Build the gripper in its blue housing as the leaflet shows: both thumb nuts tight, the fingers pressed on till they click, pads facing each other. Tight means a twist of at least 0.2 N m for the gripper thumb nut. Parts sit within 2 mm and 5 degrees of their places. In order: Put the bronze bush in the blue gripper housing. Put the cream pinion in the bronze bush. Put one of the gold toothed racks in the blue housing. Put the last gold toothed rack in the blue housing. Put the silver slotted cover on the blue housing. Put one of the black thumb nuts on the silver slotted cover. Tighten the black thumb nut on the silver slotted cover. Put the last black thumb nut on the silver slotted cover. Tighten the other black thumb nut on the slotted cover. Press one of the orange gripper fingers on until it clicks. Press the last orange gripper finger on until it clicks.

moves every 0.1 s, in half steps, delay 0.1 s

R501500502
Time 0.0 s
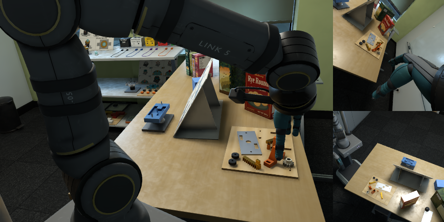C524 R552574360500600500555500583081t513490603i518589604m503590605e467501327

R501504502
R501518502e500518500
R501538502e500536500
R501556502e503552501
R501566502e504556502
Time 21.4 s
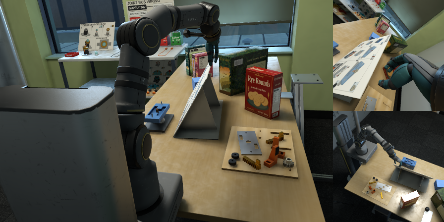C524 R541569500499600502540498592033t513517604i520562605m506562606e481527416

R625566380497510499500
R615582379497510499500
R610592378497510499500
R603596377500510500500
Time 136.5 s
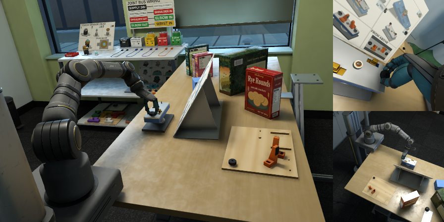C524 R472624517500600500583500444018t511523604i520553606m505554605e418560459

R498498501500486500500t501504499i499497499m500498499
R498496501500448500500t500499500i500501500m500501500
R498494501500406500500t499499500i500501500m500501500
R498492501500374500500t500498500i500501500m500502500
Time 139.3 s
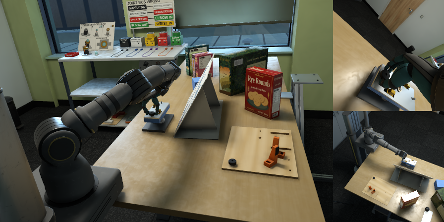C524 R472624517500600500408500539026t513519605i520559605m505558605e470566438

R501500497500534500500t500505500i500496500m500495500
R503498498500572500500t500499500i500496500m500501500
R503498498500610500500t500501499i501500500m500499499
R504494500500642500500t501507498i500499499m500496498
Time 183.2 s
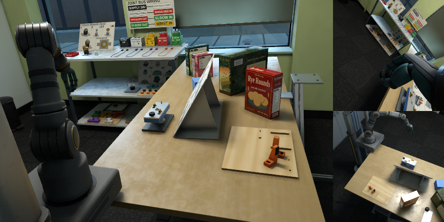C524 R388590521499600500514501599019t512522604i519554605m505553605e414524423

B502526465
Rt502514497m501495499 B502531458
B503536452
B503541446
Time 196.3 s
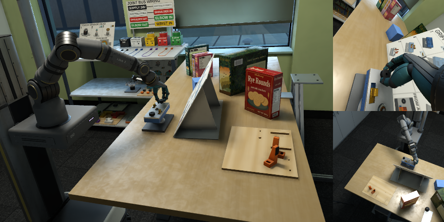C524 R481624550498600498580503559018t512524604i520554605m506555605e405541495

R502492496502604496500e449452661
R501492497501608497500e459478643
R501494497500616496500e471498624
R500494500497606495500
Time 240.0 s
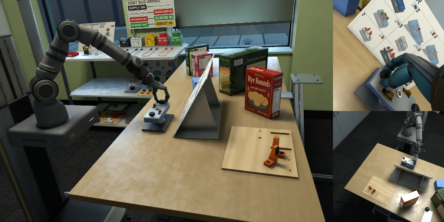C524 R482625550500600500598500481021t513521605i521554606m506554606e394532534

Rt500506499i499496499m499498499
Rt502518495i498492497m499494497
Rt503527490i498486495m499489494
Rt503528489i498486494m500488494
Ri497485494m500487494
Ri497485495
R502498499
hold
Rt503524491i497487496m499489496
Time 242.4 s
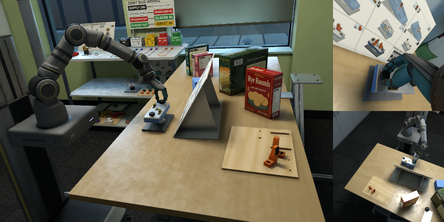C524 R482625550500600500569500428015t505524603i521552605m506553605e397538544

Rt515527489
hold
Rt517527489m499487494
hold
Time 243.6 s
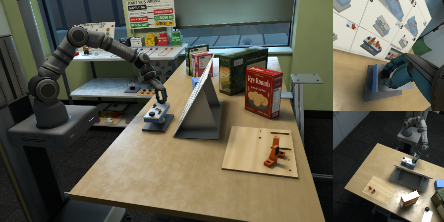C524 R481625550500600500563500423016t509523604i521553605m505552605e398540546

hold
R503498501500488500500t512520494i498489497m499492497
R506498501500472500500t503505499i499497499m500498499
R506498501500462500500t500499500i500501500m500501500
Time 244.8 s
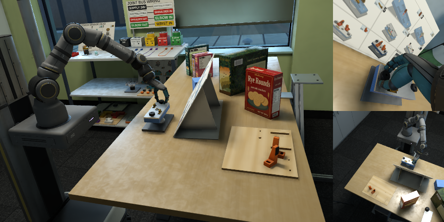C524 R482625551500600500579500439032t512517604i520561606m505560605e396537543

hold
R498498497500496500500t501500500
R498496497500488500500
R500494496500464500500
R500494496500438500500
R500498496500418500500
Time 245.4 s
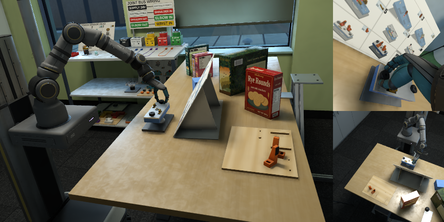C524 R482625550500600500583500444031t513517604i520561606m505561605e395536542

R500502496500412500500
R499504498502434499500
R499502498502462499500
hold
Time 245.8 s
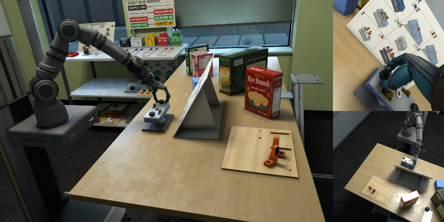C524 R482625550500600499599500484031t513517604i520561606m505561605e395532534

hold
hold
hold
hold
hold
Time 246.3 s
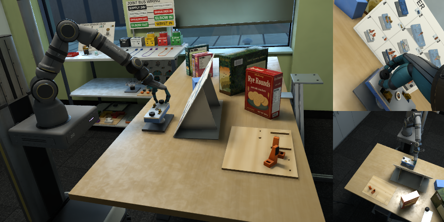C524 R482625550500600500600500491031t513517604i520561606m505561605e395531532

R500498500t500502500i500496499m500497500
R501500502t500505500i500494500m500495500
hold
Rt500504500i500495500m500495500
R500498500t500499500i500494500m500495500
Ri500498500m500495500
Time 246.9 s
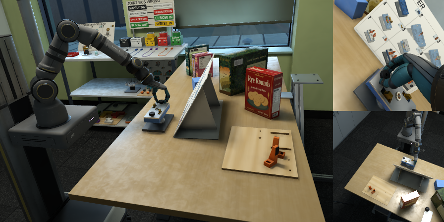C524 R482625551500600500600500491022t513520604i520555606m505555605e395531532

Rt501510498i499495498m500496498
Rt502522494i498491497m499492496
Rt503529489i498487495m499488494
Ri498487495
Ri498485495m500486494
hold
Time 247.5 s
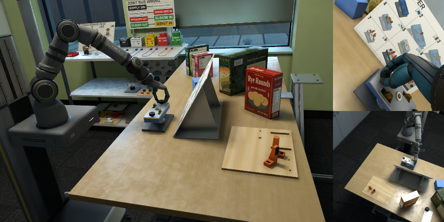C524 R482625551500600500600500491018t513523604i520553605m506554605e395531533

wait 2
R501500497501514502500
R501500497501530502500
R502498499500544500500
R500498500500550500500
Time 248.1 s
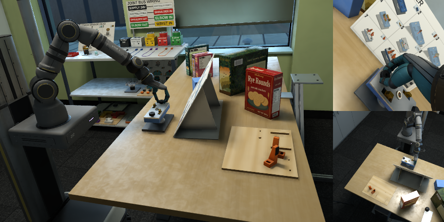C524 R482625551500600501598500482018t513523604i520553605m506554605e395532534

R499498498500550500500
R499498498500550500500
R501498497500550500500
R501498497498550501500t508527490i498488495m498485493
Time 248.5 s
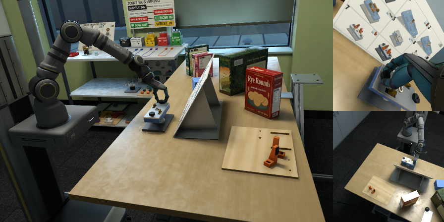C524 R482625551500600501590500456017t508523604i520552605m507554605e395534539

R501498497498536501500
Rt512527490
hold
R498498497500504500500t514527490
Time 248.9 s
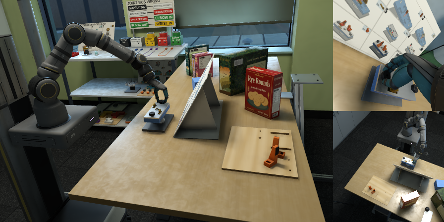C524 R482625551500600500580500441016t506524603i521550605m505554605e396537543

hold
Rt515527490i497489496
hold
Rt516527489
hold
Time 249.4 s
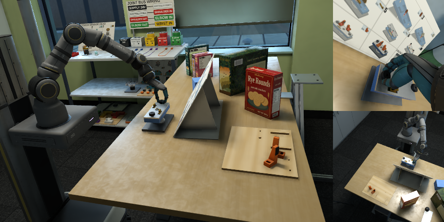C524 R482625551500600500580500440016t507524604i521551605m505554605e396537543

hold
R501498497500486500500t507515496i498494498m499492497
R501498497500472500500t499500500i500499500m500499500
R500498496500462500500t499499500i500501500m500501500
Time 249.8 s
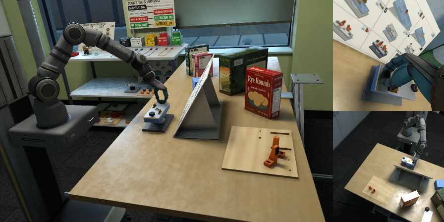C524 R482625551500600500581500441017t509523604i521551605m505555605e396537543

R498500497500462500500t499499500i500502500m500502500
R499500498500472500500t499499500i500502500m500502500
Rt499498500i500503500m500503500
Rt502496500i500508500m500505500
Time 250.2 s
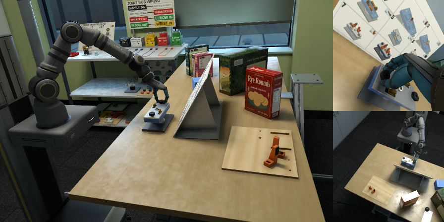C524 R482625551500600500591500458022t508520604i522554605m505556606e395534540

Rt503497500i499507500
R499498498502498499500t504499500m500502500
Ri499501500
hold
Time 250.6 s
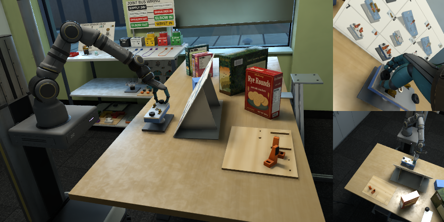C524 R482625551500600500592500460031t510517604i521561605m505561606e395534539

hold
R501486497t501500500
R500468493500502500500
R504444469500508500500
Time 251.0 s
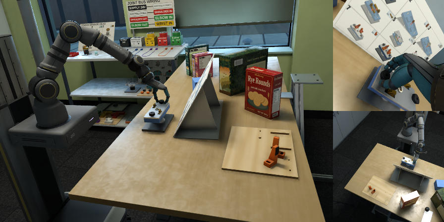C524 R482624551500600500592500461030t512518604i520561605m505561606e394533539

R506430437500518500500
R512436391501530502500
R513450355501540502500
R513466327500546500500
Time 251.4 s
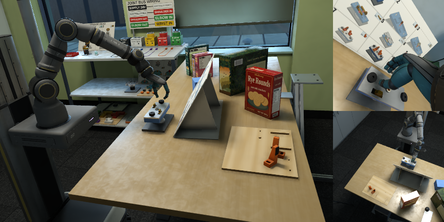C524 R483615540500600500588500452030t513518604i520561605m505561606e392530533

R509472318500548500500
R500474314498550501500
R493476314498550501500
R484476315500550500500
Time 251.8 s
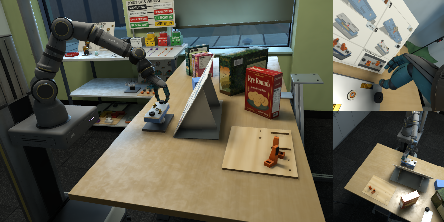C524 R484611516500600500574500433030t513518604i520561605m505561606e392529528

R475476315500550500500
R466476316500548500500
R458476319498548501500
R449476320498548501500
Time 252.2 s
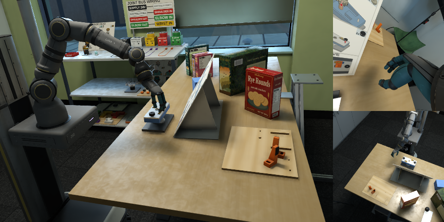C524 R481607487500600501553501415030t513518604i520561605m505561606e394529522

R441478325498548501500
R433478327499548498500
R426478332499548498500
R418476334500548500500
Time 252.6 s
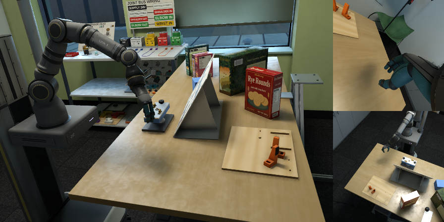C524 R471603455500600500526500404030t513518604i520561605m505561606e396530514

R410476337498548501500
R402476342498546501500
R397478345498546501500
R391478351500546500500
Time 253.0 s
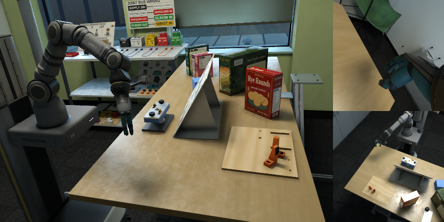C524 R459600433500600500504500400030t513518604i520561605m505561606e398531508

R386478354500548500500
R377476362500548500500
R370478371498546501500
R368478382498544501500
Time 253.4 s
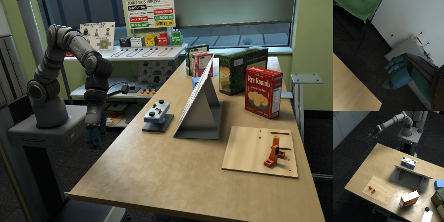C524 R441596410500600501478501402030t513518604i520561605m505561606e399534498

R371478392497542499500
R386482408499538498500
R406484424500532500500
R433488445498522501500
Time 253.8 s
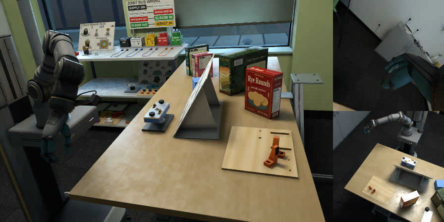C524 R421593392500600500456500410030t513518604i520561605m505561606e398538488

R456492464498514501500
R476496480
R489498490500504500500
hold
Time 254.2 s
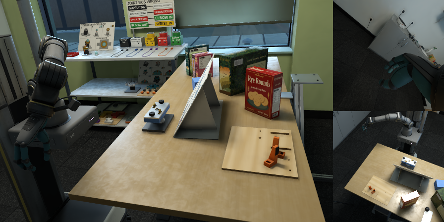C524 R412591385500600500447500415030t513518604i520561605m505561606e397541482

hold
hold
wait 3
Rt500497501i499504501m500497498
Rt500489502i497513502m499485488
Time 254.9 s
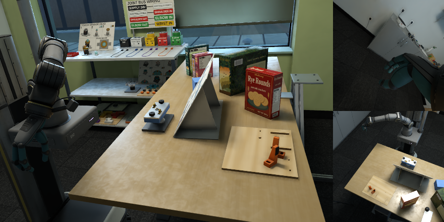C524 R411591384500600500446500416030t513518604i520561605m505561606e396542481

Rt500479501i496522500m499478474
Rt500476498i495523497m500480466
Ri495515497m501491473
Rm501499484
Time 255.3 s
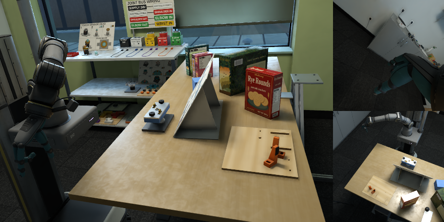C524 R411591384500600500446500416052t512496605i516584605m504537575e396542481

Rm501500492
hold
hold
Rm500500499 B501495505
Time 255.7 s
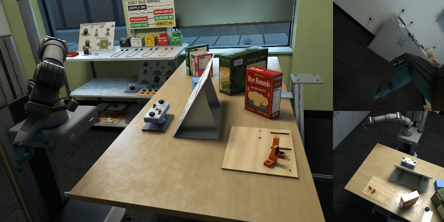C524 R411591384500600500446500416060t512490603i513589604m505537563e396542481

B502487515
B503478527
B504469537
B506460547
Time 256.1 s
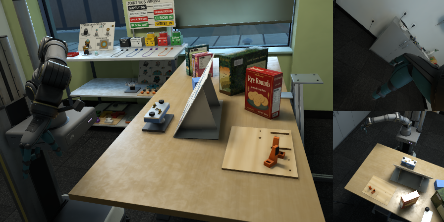C524 R417591382500600500450500413060t512490603i513589604m505537563e397542479

B508452557
B509446565
B511441572
B512436577
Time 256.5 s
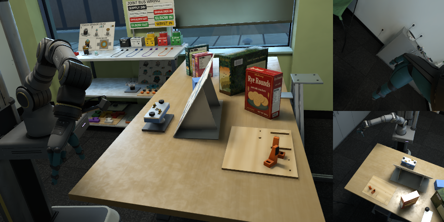C524 R437591375500600500466500406060t512490603i513589604m505537563e401542468

B513432581
B513430584
B514429585
B514430585
